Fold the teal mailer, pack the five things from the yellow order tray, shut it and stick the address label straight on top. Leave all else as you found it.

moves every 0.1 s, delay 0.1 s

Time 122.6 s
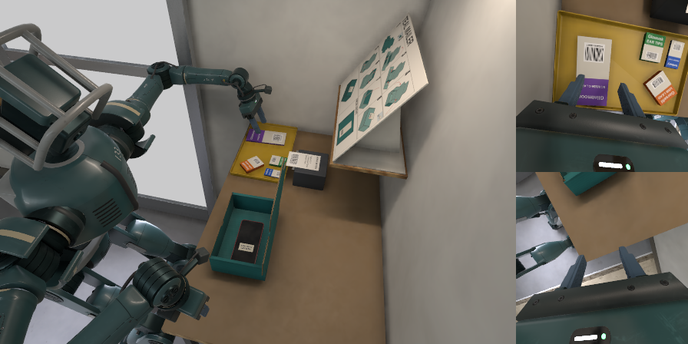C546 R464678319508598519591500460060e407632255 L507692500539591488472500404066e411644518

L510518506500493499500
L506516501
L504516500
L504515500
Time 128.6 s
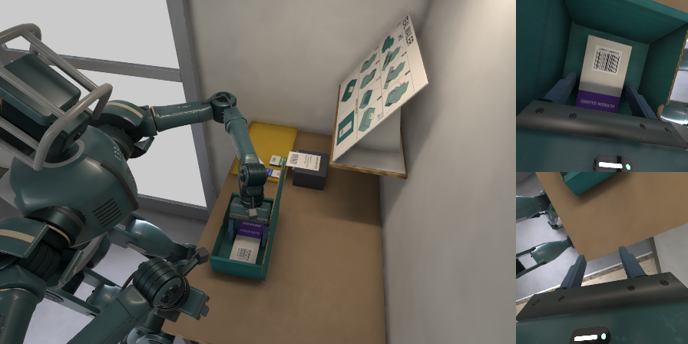C546 R464678319508598519591500460060e407632255 L493703375490591459402499521089e473646468

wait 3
L500478500
L500456500
L500446502
L497452509
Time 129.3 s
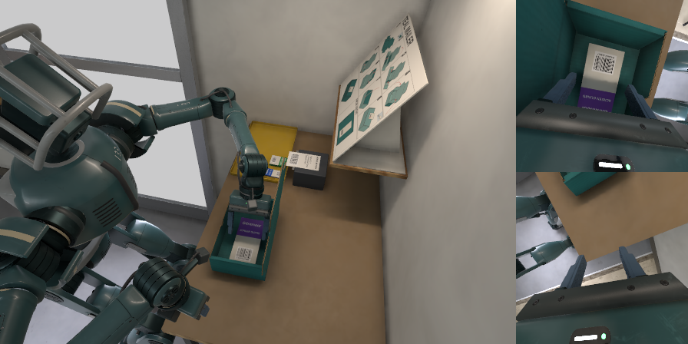C546 R464678319508598519591500460060e407632255 L493691375491591459402500521089e473642468

L490467529
L483481550e475492547
L482490563e466499556
L485492566e460502555
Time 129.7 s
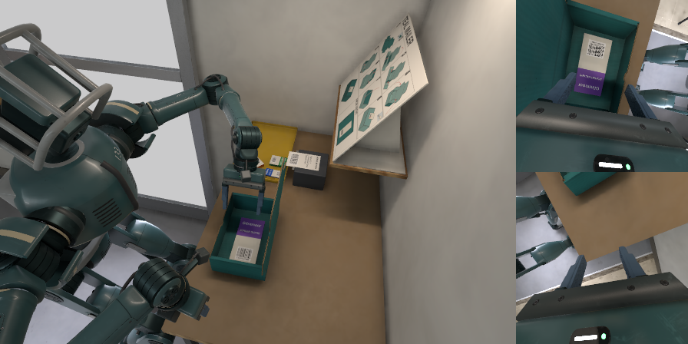C546 R464678319508598519591500460060e407632255 L489678390491591459402500521089e467636479

L490493566500497500500
L494493567500493500500
L498494568501490501500
L501495568501487501500
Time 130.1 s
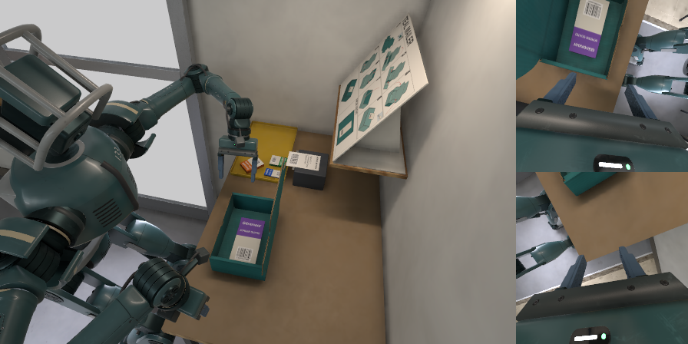C546 R464678319508598519591500460060e407632255 L485675418494590458401500514089e449638501

L504496567501484501500
L506498568501482501500
L509501568501479500500
L511508566501476500500
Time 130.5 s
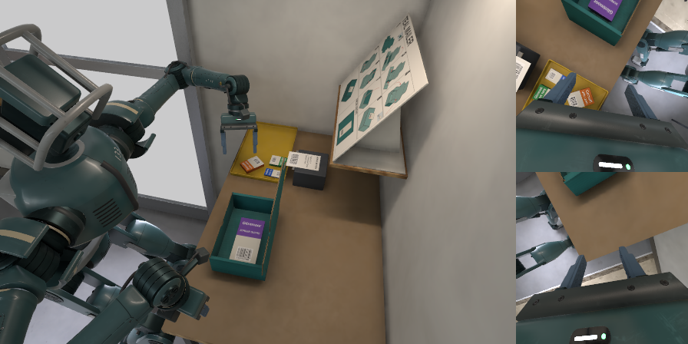C546 R464678319508598519591500460060e407632255 L487673446504591458400500490089e429641513

L510526554501471500500
L509545539501470500500
L505559522500479500500
L502561509500490500500
